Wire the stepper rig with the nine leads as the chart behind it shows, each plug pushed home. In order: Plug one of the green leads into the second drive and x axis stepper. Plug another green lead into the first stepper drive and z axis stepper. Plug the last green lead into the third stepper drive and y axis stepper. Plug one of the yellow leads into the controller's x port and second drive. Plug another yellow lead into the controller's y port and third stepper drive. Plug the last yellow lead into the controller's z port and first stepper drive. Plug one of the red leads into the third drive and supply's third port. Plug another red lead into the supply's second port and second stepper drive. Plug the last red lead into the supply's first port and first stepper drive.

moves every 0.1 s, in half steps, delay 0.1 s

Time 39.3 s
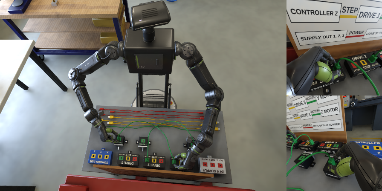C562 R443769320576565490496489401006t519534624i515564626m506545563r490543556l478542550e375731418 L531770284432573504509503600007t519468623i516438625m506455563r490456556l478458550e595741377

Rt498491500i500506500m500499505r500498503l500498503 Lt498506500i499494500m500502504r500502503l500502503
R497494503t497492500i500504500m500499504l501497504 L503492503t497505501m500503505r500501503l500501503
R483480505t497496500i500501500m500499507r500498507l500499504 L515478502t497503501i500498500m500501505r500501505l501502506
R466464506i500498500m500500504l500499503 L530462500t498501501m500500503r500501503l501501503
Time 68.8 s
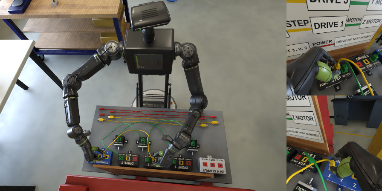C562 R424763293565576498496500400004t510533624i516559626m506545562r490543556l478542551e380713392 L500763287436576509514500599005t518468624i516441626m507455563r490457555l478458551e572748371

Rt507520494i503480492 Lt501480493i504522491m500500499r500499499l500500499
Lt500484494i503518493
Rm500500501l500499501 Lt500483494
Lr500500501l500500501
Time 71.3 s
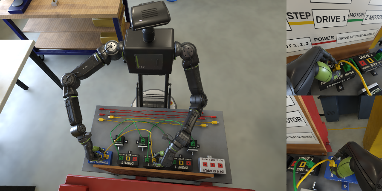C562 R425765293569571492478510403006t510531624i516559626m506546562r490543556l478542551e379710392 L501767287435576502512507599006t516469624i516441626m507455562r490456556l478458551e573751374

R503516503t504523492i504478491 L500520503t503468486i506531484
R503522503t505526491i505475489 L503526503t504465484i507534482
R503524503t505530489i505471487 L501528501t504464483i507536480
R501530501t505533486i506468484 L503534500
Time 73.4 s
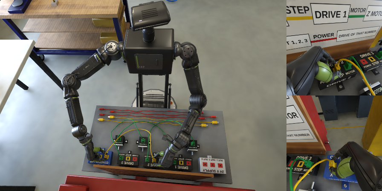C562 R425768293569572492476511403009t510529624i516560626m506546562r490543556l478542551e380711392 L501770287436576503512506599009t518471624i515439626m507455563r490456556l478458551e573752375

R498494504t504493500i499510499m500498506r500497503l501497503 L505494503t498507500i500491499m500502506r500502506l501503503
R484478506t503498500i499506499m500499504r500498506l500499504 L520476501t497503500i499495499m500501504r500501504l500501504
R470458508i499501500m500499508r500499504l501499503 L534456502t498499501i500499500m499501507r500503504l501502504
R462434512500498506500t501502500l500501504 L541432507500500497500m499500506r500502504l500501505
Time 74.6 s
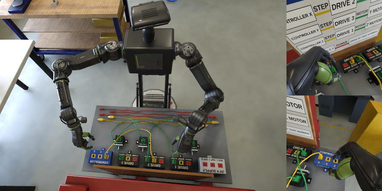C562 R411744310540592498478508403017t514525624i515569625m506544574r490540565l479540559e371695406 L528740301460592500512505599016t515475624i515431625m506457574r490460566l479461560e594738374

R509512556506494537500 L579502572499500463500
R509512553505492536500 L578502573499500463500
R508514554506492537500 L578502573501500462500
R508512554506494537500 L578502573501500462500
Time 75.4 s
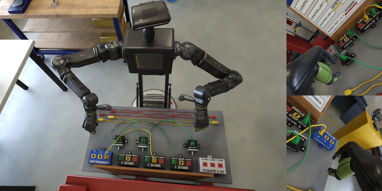C562 R412750332489599506483504402017t514525624i515569625m506544574r490540566l479539560e369692409 L561742330511599498512501599016t515475624i515431625m506457574r490460566l479461560e619724393

R508516554506494537500 L548526543499500463500
R506518556506494537500 L538536534500500460500
R505520554506494537500 L527542524498500462500
R507526553506494537500e518502457 L521548521498500462500
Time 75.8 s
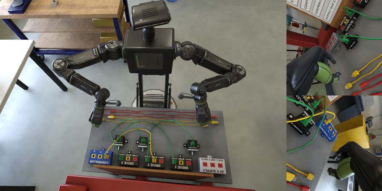C562 R412754345458590509486504401017t514525624i515569625m506544574r490540566l479539560e371692405 L575749340542591497511498599016t515475624i515431625m506457574r490460566l479461560e623720400

R507534550506494537500 L519554518499500463500
R506548540506494537500 L515566514498498462500
R505562530505494536500 L508576509498498462500
R503568516505496530500 L501574507498500467500
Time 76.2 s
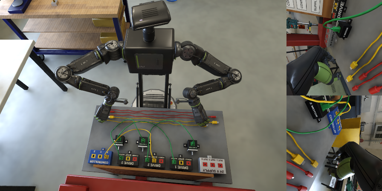C562 R413761354437577510489504401017t514525624i515569625m506544574r490540566l479539560e377696394 L579760343563578497510496599016t515475624i515431625m506457574r490460566l479461560e620728400

R502560506504496523500e546538449 L498564504499500474500
R503536503502498514500 L497538503
hold
L500498503
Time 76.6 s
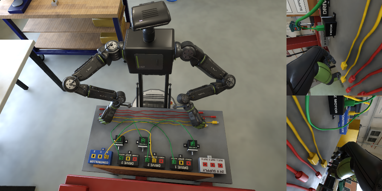C562 R413773355424564510491505401017t514525624i515569625m506544574r490540566l479539560e385703383 L579773343576564497508495600016t515475624i515431625m506457574r490460566l479461560e615737398

R500498503
hold
hold
R497500500
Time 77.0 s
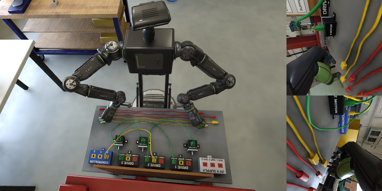C562 R413773355424564510491505401017t514525624i515569625m506544574r490540566l479539560e385704383 L579773343576565497508495600016t515475624i515431625m506457574r490460566l479461560e615737399

L499498499
R497500503
hold
hold
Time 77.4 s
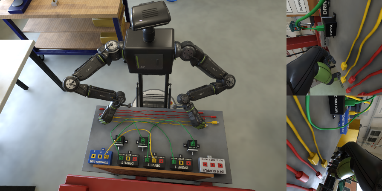C562 R413773355424564510491505401017t514525624i515569625m506544574r490540566l479539560e385704384 L579773343576565497508495600016t515475624i515431625m506457574r490460566l479461560e615737398

hold
R491510505 L506510500499508499500
R483522507500498500500 L511522498500514497500
R485526508 L510526499501512499500
R493524507 L506526500500508500500
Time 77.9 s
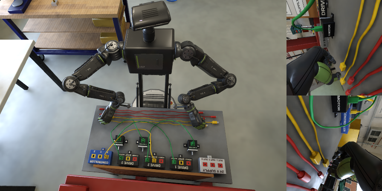C562 R411776356424564510491505401017t514525624i515569625m506544574r490540566l479539560e384704385 L581776342577564493513495599016t515475624i515431625m506457574r490460566l479461560e616735400

R497518503 L503518500
R500512503 L500508500
R501506501 L499502499
L499500499
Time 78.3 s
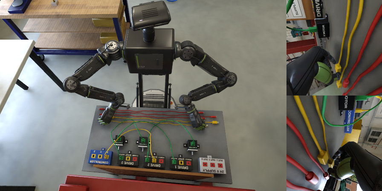C562 R410780356424564510492505400017t514525624i515569625m506544574r490540566l479539560e384707385 L581780342576564490517495598016t515475624i515431625m506457574r490460566l479461560e617735402

L500502497e499496493
L500504497
hold
hold
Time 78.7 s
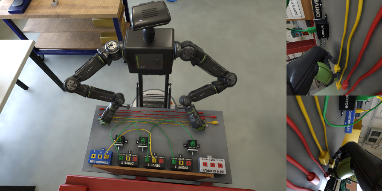C562 R410780356424564510492505400016t514525624i515569625m506544574r490540566l479539560e384707385 L581781341577564490517495598016t515475624i515431625m506457574r490460566l479461560e617735401

hold
Rt500505500i500495500 Lt500496500i500504500
hold
Rt500505500i500494500 Lt500496500i500505500
Rt501505500i501494500 Lt500496500i501505500
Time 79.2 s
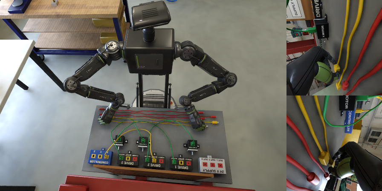C562 R410780356424564510492505400010t515529625i515565626m507544574r490540566l479539560e384707385 L581781340576564490517495598012t515472624i515434625m506457574r490460566l479461560e617735401

Ri501494500 Lt500496500i501506500
Rt500501500i500497500 Li501506500
Rt501514496i502485495m500500499r500500499l500501499 Lt500496500i501507500
Rt503527489i505473488m500500497r500500497l500500497 Lt500494498i501509497m500500499
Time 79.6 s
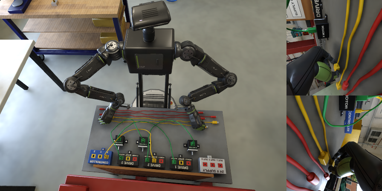C562 R410780356424564510492505400007t515531625i515562626m506544574r490540566l479539560e384707385 L581781340576564490517495598007t515469624i515437626m506457574r490460566l479461560e617735401

Rt502524491i504477490l501500497 Lt502480493i504522491m500500497r500500497l500500498
Rt502517494i503483493m500500497r500500497l501500497 Lt504467485i507533483l500500497
R500488503t502516494m500500497r500500497l501501497 L501484504t504464482i507534481m500500497r500500497l501500497
R501468504i503483494m500500497r500500497 L501460507501500501500t504464482i507535481m500500497r500500497l501499497
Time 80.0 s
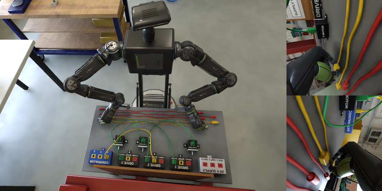C562 R410780356424564510492505400005t515533624i515561625m507544571r490540563l479539557e384707385 L581781340576564490517495598004t515467624i516440625m506457572r490460564l479461558e617735401

R503446513499500496500i503484494m500500497r500500497l500500498e484470515 L495432515501500507500t504467485i506532484m500500497r500500497
R508432527498500489500m500500497r500500497l500500498e471460528 L485416529502498517500t503475490i504525489m500500497r500500497l500500498
R508426525498500480500e465458545 L466412525503498524500t503482494i503519493m500500497r500500497l500500498
R502428509499500474500t502518494i503482493m500500497r499501498l500501498e457456560 L440422508504498529500t503478492i502523491m500500497l500500498
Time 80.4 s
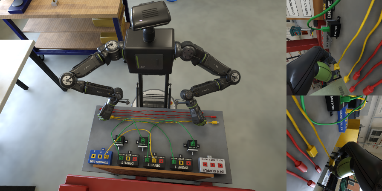C562 R411770359427568509492505400005t515532624i516561625m507544567r491540559l479540554e381701389 L580768344572569491517495598004t515467624i517439626m506456569r490460560l479460555e620730401

R498432491498500470500t502517495i502483494m500500497 L421430489505498533500t505474490i502526488m500500497r500499497l500499498
R494440481498500470500i502484494m500500497 L416436481505498533500t506471487i506529486m500500497l500499498e454512426
R493444477498502470500m500501498r500501499l500501499 L415442479505498533500t505477492i504522491m500500497r499499498l500499498e458480417
R495448473498502470500 L415446476504498531500t504483494i503517494m500499498e458462417
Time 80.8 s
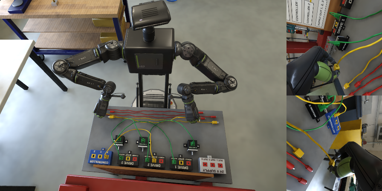C562 R412755357445583508494505400005t515532624i516561625m507544564r490541557l479541552e372693403 L561752343551586494517496598004t515467624i515440625m507456564r491459557l479459552e613731390

R496452466496500469500 L413456470504498531500t503481493i503518493r499499499l500499499e455464425
R498460459496500469500r500502499 L410470465504498531500m500499499r500498499e453468435
R497466452496500469500 L408480459502498530500t502483494i503517494e457462442
R498474443498500467500 L408486453503500527500t502481494i503519493e456458448
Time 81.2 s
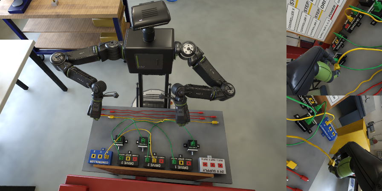C562 R412747350463593506494505400006t515532624i516561625m507545563r490542556l478542551e368691415 L544745337533594497517497599005t516467624i515439626m507455563r490458556l478458551e603723373

R500480439496500469500t503519493i503482493 L409488452503500527500t502478492i504523491e456468456
R501486435496500469500 L411490453504498529500t503474490i505526489e448490463
R503488434496500469500t503522492i503478491 L409492452502498530500t504470487i506529486m500500501e442506468
R501490435496502469500t504525490i504475489 L409492452501500528500t504467485i506532484
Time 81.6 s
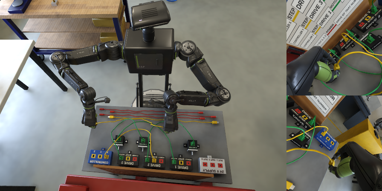C562 R412743337486599505495504400005t515533624i516561625m507545563r490543556l478542551e368690415 L522743326513599501516497599005t516467624i515439626m507455562r490457555l478458550e593717362

R501490435496502469500t504529488i505472487 L411490453501500528500t505464482i508535481
R503490434496500469500t505532485i507469484 L411492453501498528500i507535481
R501490432495500467500t505535483i507466482 L411494451501498528500
R501490432493502468500 L411494451501498528500
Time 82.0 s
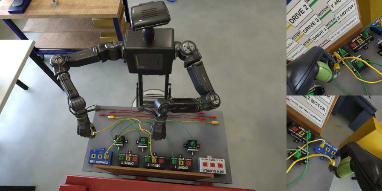C562 R413742320513599503496504400005t515533624i516560625m507545563r490543556l478542551e369690410 L499741314490599504516498599004t516466624i516439625m507455563r490457555l478458550e579720357

R501492435495502470500e515502463 L411494451501498528500
R501498438496500469500 L412494452501498528500
R501506441496500469500 L412496452501498528500
R502518448496502469500 L411504451502498530500
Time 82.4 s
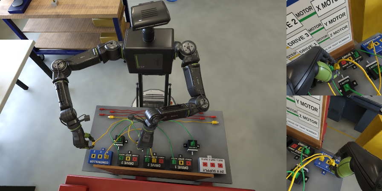C562 R414741305537593501497502400004t515533624i516560625m507545563r490543556l478542551e372691403 L478739303470595506515499599004t516466624i516439626m507455563r490457555l478458550e564721354

R500532457496502469500 L424520453502498533500
R496552469496502469500 L450548459502498536500e472540514
R497564479496500471500 L475572466502498536500e493554522
R501564489497500479500 L496586474502498533500e504562529
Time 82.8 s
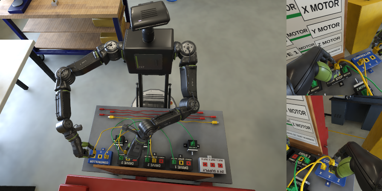C562 R414750295558582499496501400004t515533624i516560625m507545563r490543556l478542551e376700396 L461746294449585509515499599004t516466624i516439626m507455563r490457555l478458550e553726354

R503558495498502486500 L505584485501498526500e507556529
R501548499 L509568495499498514500
R501530501t506532485i507468483 L506544500
R501510504t505529488i506471486 L504520502t504467485i506533483
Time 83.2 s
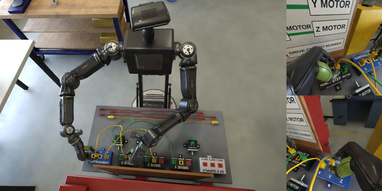C562 R414762294565576498496500400004t515533624i516560625m507545563r490543556l478542551e378710393 L461761290436576509514500599004t516466624i516439626m507455563r490457555l478458550e554736360

Rt504521492i504478491m500500499l500501499 Lt503475490i505526488m500500499
Rt503515495i503484494 Lt502483494i503519493r500499499l500499499
Lt502484495i503517494l500499500
Rt502516495
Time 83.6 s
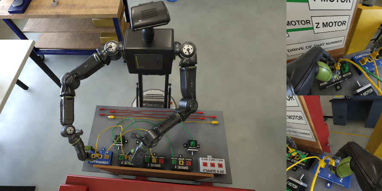C562 R414763294565576497496500400006t516532624i516561625m507545562r490543556l478542550e379711394 L461763290436576509514500599005t516467624i516439626m507455562r490457555l478458550e554738360

Lt502483494r500500501
R505496503 L504498504
R505494503
hold
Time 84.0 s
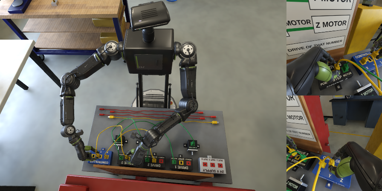C562 R414763294565576497496500400006t516532624i516560625m507545562r490543555l478543550e379711394 L461763291436577509514500599005t516468624i516439626m507455562r490457556l478457550e554738360

hold
hold
R503504503499502501500 L503506500497498500500
R503510503 L503514500494496502500
R503510503 L503514503494496502500
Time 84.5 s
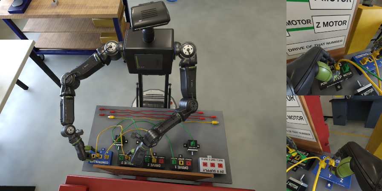C562 R414763294564576497495500400006t516532624i516560625m507545562r490543555l478543550e378711394 L461763290436577508513501599005t516468624i516439626m507455562r490457556l478457550e554738361

R501508501 L501510501496496501500
R501506501 L501510501
R503504503 L503508503
hold
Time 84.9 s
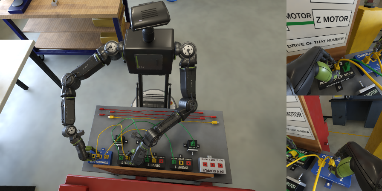C562 R414765294564577496495500400006t516532624i516560625m507545562r490543555l478543550e379712394 L461767290435576504511504599005t516468624i516439626m507455562r490457556l478457550e554741362

Lt502481493i503519493m500500501l500501500
Lt502477491i504522491
L501500501t503474490i505526489
Lt503471487i505529486
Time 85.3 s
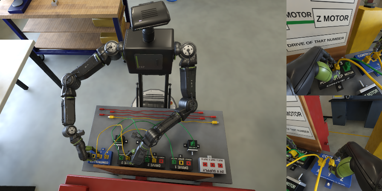C562 R414766294564577496495499400006t516532624i516560625m507545562r490543555l478543550e379712394 L461767290435576504511504599005t516467624i515439626m507455563r490457556l478458551e554741363

Lt503467485i506532484
R503502503 L503504503t504464482i507535481
R503508503500502503500 L503508503
R503514503t503519493i502482493m500500501l500499501 L503516503t504465483
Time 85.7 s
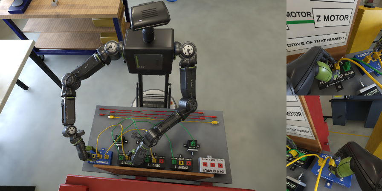C562 R414766294564577496495499400006t516532624i516560625m507545562r490543555l478543550e379712394 L461767290435576504511504599004t516467624i516439626m507455563r490457556l478458550e554741363

R503520503501500501500t503523492i503479492 L503522503
R503526503t503526490i504476490e509508489 L501524501
R503528503t503529487i505472487 L501530501
R500530503t502532485i505469484l501500500 L503534503
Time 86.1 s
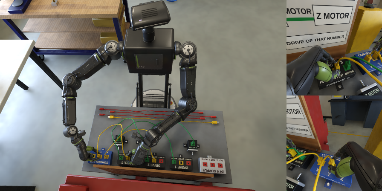C562 R414768294564577495494499400005t517533624i517561625m507545563r490543556l478542551e380713393 L461769290435575503511505599004t517466624i516439625m507455563r490457556l478458550e553742363

R501532504t502534483i504465481 L505536503
R500524506 L504530504
R502526509 L502530506
R504524507 L500528506
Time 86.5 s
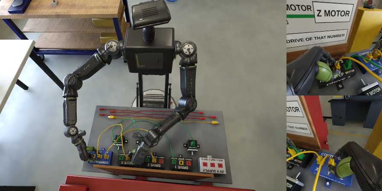C562 R414769294564577495494498400004t518533624i517560625m507545563r490543556l478542551e380714392 L461770290434575503511506599004t518466624i516439625m507455563r490457556l478458550e553742364

R507524505 L497528503
R505520503 L497522503
R503510503 L500512503
R503506503 L500508503
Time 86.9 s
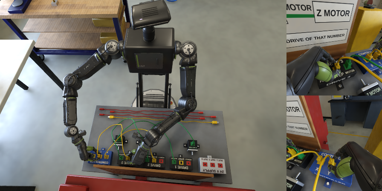C562 R414769294564577494494498400004t518534623i516560625m507545563r490543556l478542551e380714393 L461770290434575503511506599004t518466624i516439625m507455563r490457556l478458550e553742364

R503506503
hold
hold
R503502503t501518494i503481493 L500504503t501482494i503519493
R503498503t501500500i500499500 L500498503t501500500i500501500
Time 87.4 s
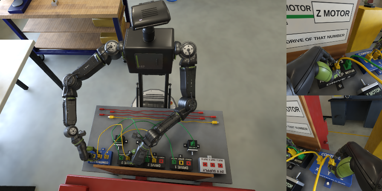C562 R414769294564577496494499400004t517533624i516560625m507545563r490543556l478542551e380714393 L461770290435576503511505599004t518466624i516439625m507455563r490457556l478458550e553742364

Rt500498500i499502500 Lt500502500i500498500
R504498504t500496500i499504500 Lt500503500i500496500
Rt499494500i500506500m500500502r500499502l500499501 Lt500506500i500493500m500500502r500501502l500501501
R500492503t498494500i499506499m500501504r500496504l501497503 L505492503t498507500i499493500m500500504r500502506l501502505
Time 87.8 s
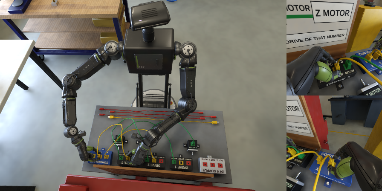C562 R414769294563577496495500400009t518530624i516564626m507545563r490543556l478542551e379713393 L461770290435576504511504599009t518469624i516437626m507455563r490457556l478458550e553742364

R491482502i499503500m500498507r500499505l501498505 L520476501t498504500i500497500m500501504r500501504l501501504
R481468503t498499500m499498508r500499503 L535456501m499500506r500503504l501502504
R474454507500500503500m500498505r500501505l500500502 L541434504500500497500i500501500r500502504l501501504
R471446510m500500503l500500502 L540418510501500492500m500499504r500501505l500501504e535464480
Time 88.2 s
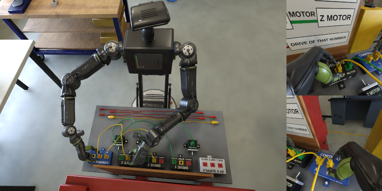C562 R412766294563577496494500400016t516525624i515569625m507543570r490541561l479539555e379712394 L465766290435576504511504599017t516475624i515431626m507456568r490459561l478460555e557741363

R472434511500500506500m500500502 L543404515499500490500t499500500m500500502e537454475
R476426516501500510500r500500502l500500502 L548406519499500487500m500500502
R483426523502500514500m500501501l500500502 L564424527501500483500
R490432531502498517500m500501501r500499501 L580448533500502479500m500500502l501500501
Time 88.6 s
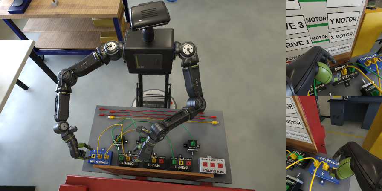C562 R406755296561579496494499400016t515525624i515569626m507543573r490541564l479539557e375705398 L473750292440580503510504599017t515475624i515431626m506455572r490460566l478461559e565733359

R503450540503498521500r500499501e483458529 L594472537500502479500
R515472548504500526500l501500501 L600488537500500479500m500501501
R522490550504500529500 L600498540500500479500m500501501
R527500548504498529500 L600500540500502479500
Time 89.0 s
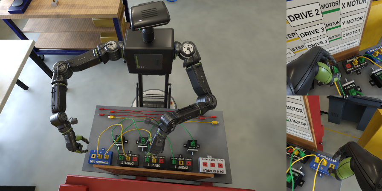C562 R405743304546589498494501400016t515525624i515569626m507544574r490540566l479539559e371696405 L493740300454589502511503599017t515475624i515431626m506456574r490460566l479461560e580728361

R528506547503498527500 L598502539500502479500
R530510549503498527500 L598500539499500477500e572476533
R531510547504500529500 L600500540500500476500
R530508546504500529500 L600500540501500477500
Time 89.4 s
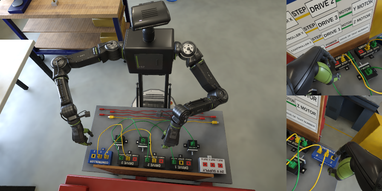C562 R409745315527596500495502400016t515525624i515569626m507544574r490540566l479539560e369693410 L515741308469595501511502599016t515475624i515431626m506457574r490460566l479461560e596725368

R530510546504498529500 L598500539501502477500
R530510546504498529500 L598500539500502479500
R530510546504500529500e504488489 L598500539500500479500
R527510546503500527500 L597502540500500479500
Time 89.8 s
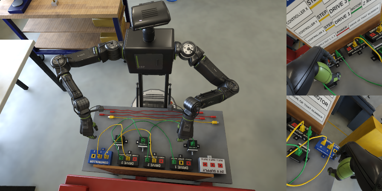C562 R415748325505600502494503400016t515525624i515569626m507544574r490540566l479539560e369692411 L537741317486599501512501599016t515475624i515431626m506457574r490460566l479461560e610720378

R527510546503498527500 L598500539499500477500
R528512547504498529500 L598500539499500477500
R528512547504500529500 L597500540500500479500
R527512546504500529500 L597502540501500477500
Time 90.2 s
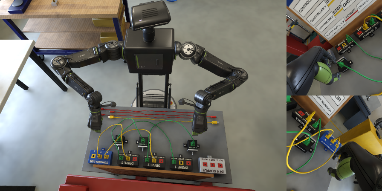C562 R420750334484599504494503400016t515525624i515569626m507544574r490540566l479539560e370691407 L559742325502600500511500599016t515475624i515431626m506457574r490460566l479461560e622713392

R527512546504500529500 L595502541500500476500
R525512547504500529500e532494445 L590508541499500474500
R527514548504500529500e535490440 L581518543499500469500
R527514548505500527500 L568528544498500464500
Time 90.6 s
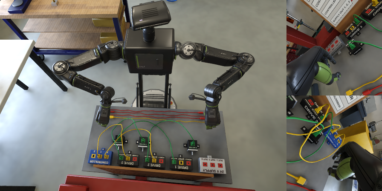C562 R425753344463593506493504400016t515525624i515569626m507544574r490540566l479539560e375690397 L580743333520598499511499599016t515475624i515431626m506457574r490460566l479461560e630702410

R525516547505500527500 L550536539498500462500
R524522545504500529500 L535542536498500462500
R520530541503500527500 L525546534499500463500
R517538538503500527500e569522433 L521554530498500462500
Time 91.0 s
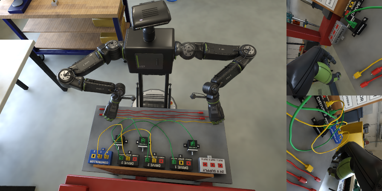C562 R430757354445583509492505400016t515525624i515569626m507544574r490540566l479539560e386691382 L593751342546589498511497599016t515475624i515431626m506457574r490460566l479461560e632697417

R511550530504500529500e576522435 L514566525498500462500
R506560522503500527500 L506576522497500463500
R502556514503500521500e563528460 L499572514496500469500
R498544510502500514500e556510469 L494562508499500474500
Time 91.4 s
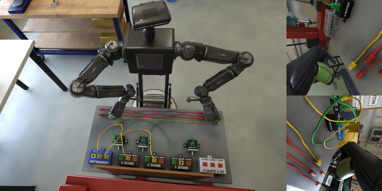C562 R432767360429570510491505401016t515525624i515569626m507544574r490540566l479539560e401698370 L598765347569573497509495599016t515475624i515431626m506457574r490460566l479461560e630708412

R497522505501500507500 L496536504
hold
hold
hold
